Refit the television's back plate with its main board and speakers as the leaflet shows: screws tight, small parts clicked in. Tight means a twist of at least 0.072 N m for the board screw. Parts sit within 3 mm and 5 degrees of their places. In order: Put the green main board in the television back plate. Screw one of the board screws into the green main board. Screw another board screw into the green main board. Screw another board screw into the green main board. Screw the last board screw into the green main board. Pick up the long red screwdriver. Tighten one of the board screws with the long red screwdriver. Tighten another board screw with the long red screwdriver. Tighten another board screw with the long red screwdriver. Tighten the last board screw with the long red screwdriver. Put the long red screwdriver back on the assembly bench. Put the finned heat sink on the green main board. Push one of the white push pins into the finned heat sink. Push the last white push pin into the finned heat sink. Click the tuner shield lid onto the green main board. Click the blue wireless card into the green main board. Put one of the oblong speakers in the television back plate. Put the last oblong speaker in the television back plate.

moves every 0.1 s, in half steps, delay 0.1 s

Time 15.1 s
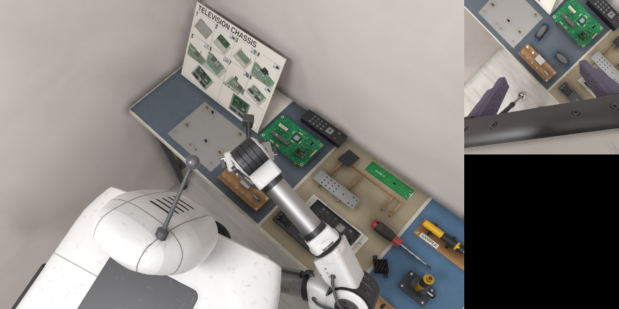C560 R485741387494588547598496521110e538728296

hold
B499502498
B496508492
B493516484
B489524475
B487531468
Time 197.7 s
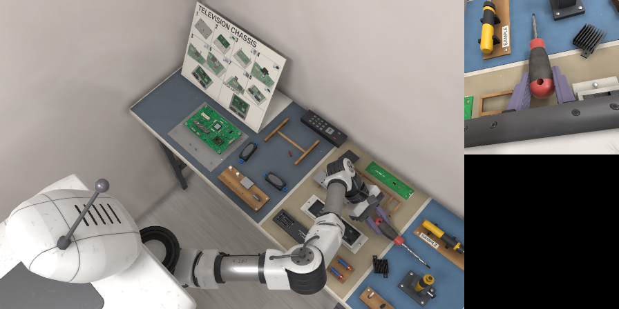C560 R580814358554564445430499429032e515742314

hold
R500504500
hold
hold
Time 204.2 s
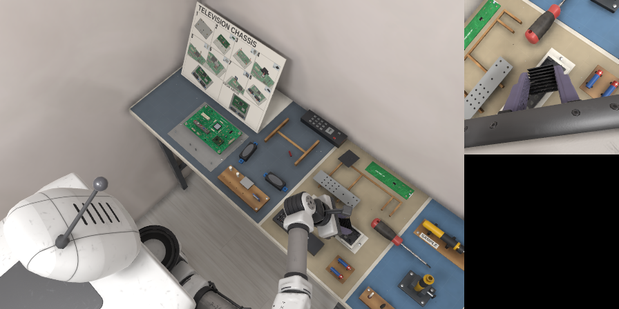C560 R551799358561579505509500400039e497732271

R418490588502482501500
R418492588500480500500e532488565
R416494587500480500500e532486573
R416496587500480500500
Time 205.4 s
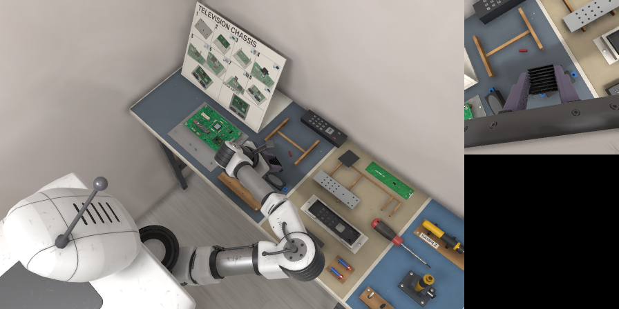C560 R500796412554579528548499412039e513729320

R416506587500482500500
R416508587500482500500
R418508588500484500500
R418510585502486501500
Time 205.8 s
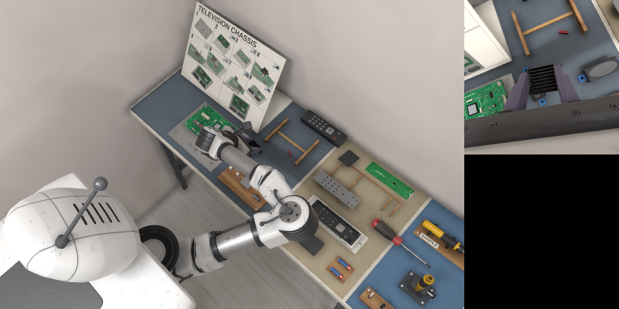C560 R484797430550579535558499419039e511730343

R418512585502486501500
R418516585500486500500
R420520584500488500500
R428526575500490500500
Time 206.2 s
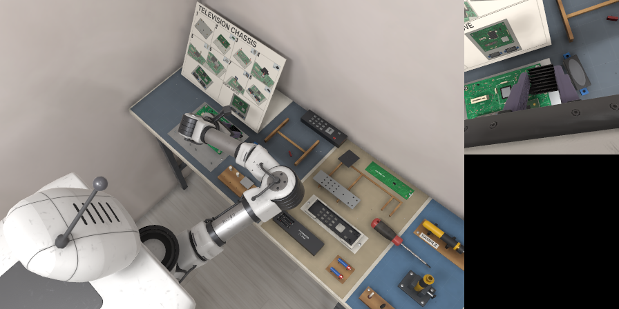C560 R469799445547579539565499424039e504734364

R440530564502492501500
R458532544502494501500
R474532526
R489520510500498500500e489504514
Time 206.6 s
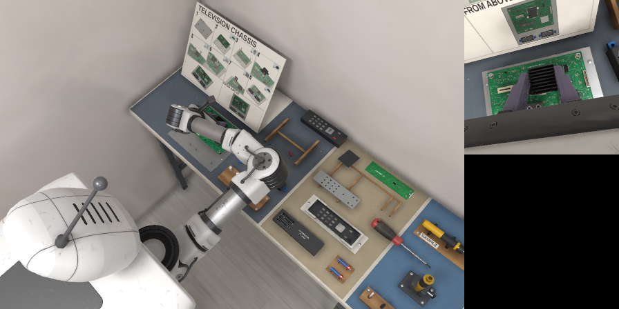C560 R455806460544579542570499428039e496739378

hold
hold
hold
hold
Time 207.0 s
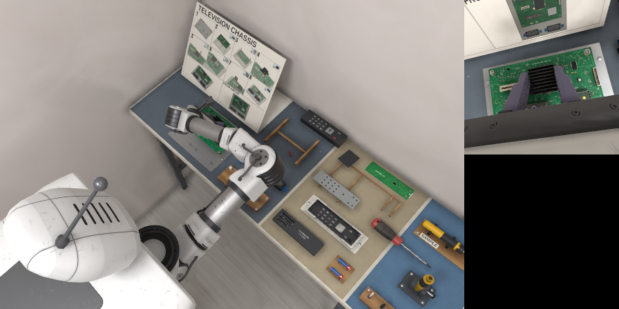C560 R454808461544579542570499429039e495739380

R502510501
R503518499
R503520499
R501514498
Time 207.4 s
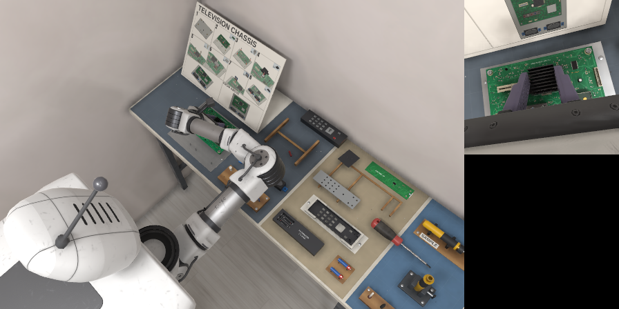C560 R454811461543579542570499429039e495740380

R500508500
hold
hold
R500502500500500500510
hold
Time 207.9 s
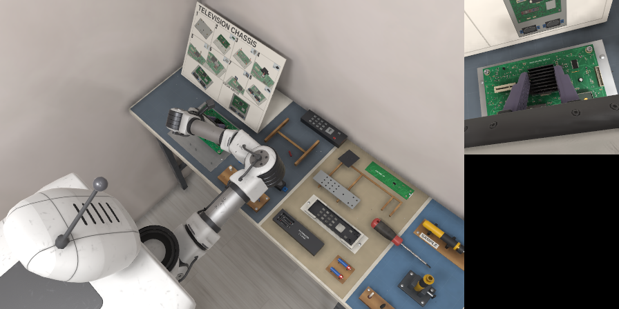C560 R454812461544579542570499429039e495741380

hold
hold
hold
hold
R501474498500498500500
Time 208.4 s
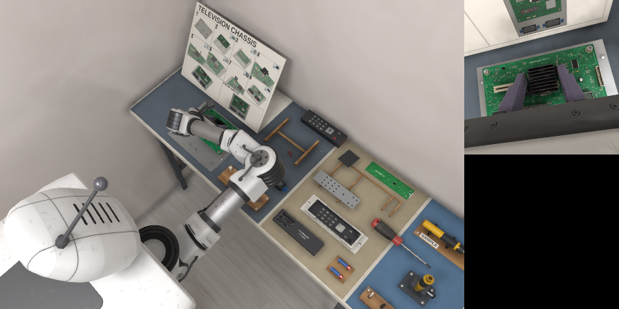C560 R454812461544579542570499429049e495741380

R502450494500492500469
R505436477501480498500
R509442460504466498500
R514454445507452497500
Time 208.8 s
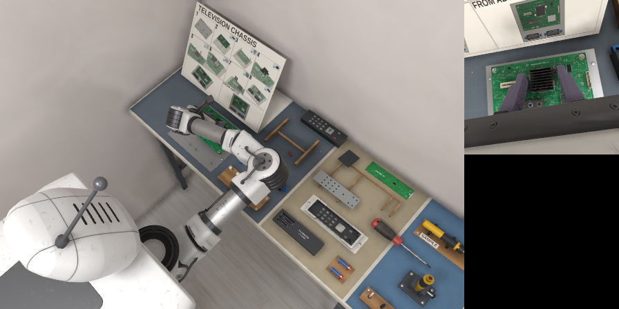C560 R455803459540579546576499435039e497737376

R515466439508444495500
R515480439508440495500
R514490445507440497500
R513496449507440500500e539508364
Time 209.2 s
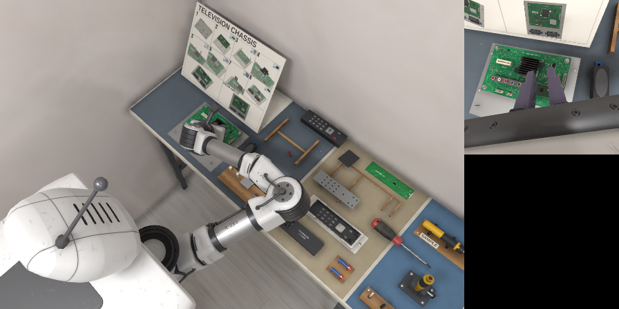C560 R457797448524576561593500464018e508732354

R512498451507440500500e525502367
R511500453509440501500e511492374
R511502453509440501500e501488387
R512502455508444503500e498500402
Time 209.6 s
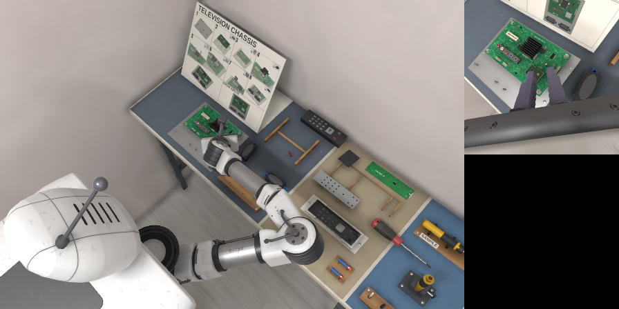C560 R460796437493571570600501510018e514733327

R512504455506448502500e498514418
R512506455506452502500e503548424
R513508454506454502500e509596425
R511512450507454504500e507626433
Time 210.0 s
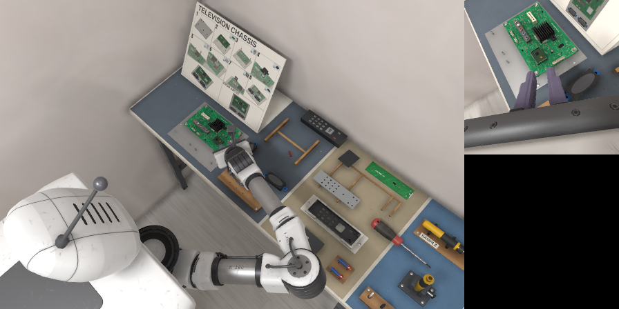C560 R462797428468568566590501543018e514735309

R510520447505454503500e500630443
R508526450505460503500e493604455
R505534465503472502500
R503534481502484501500
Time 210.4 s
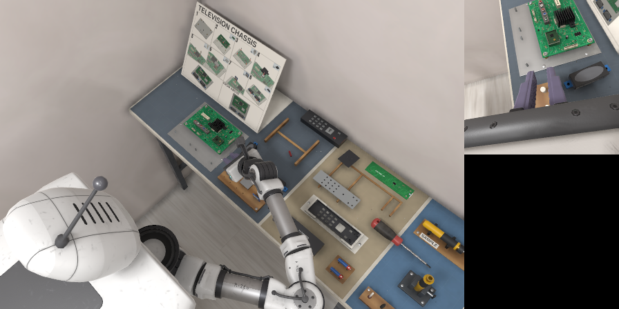C560 R464800418448564557575501566018e514759297

R501520491
hold
hold
hold
R496510502500498500500
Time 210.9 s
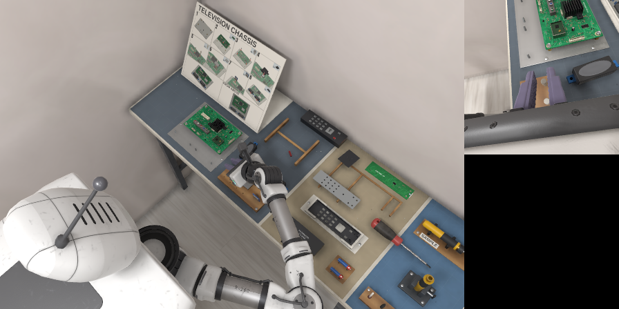C560 R464804416445563555572501570018e513765296

R493520503
R493522503500498500500
R497516501
R500516500
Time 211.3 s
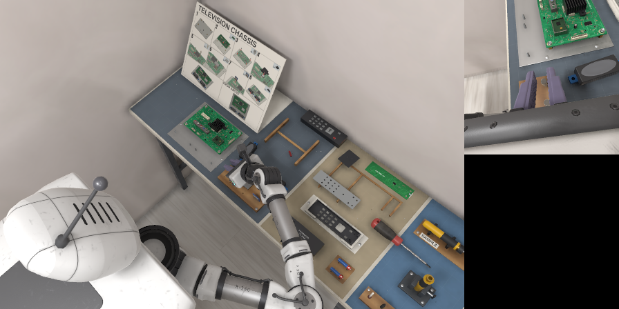C560 R463807417445563555571501571018e513766297

R500520500
R500514500
R500506500
hold
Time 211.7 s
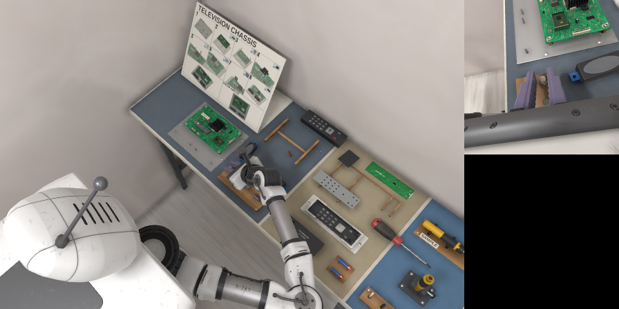C560 R463810417445563555571501571018e513768297

R500500500500500500482
hold
hold
hold
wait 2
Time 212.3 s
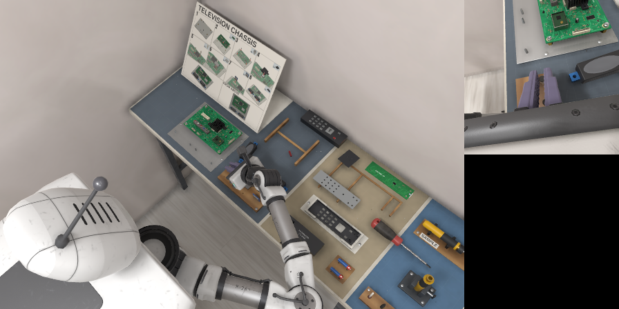C560 R463810417445563555571501571009e513768297

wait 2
R499478502
R497456508
R491442525
R483446546
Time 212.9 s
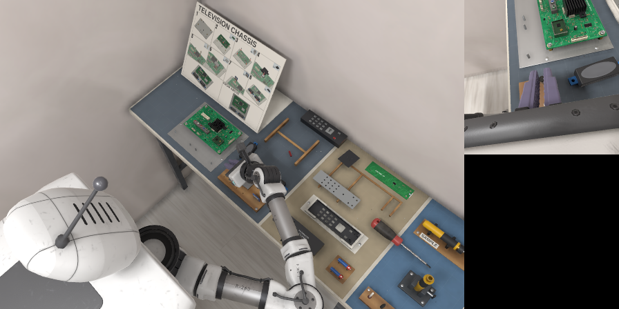C560 R463805418445563555571501571009e513766297

R471456572
R461468591
R457480605
R455490611
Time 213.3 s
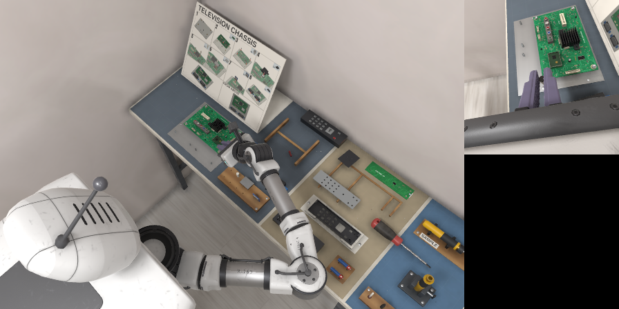C560 R457797433445564554570501571009e517759312

R455502611
R455512609
R459522597
R467530581
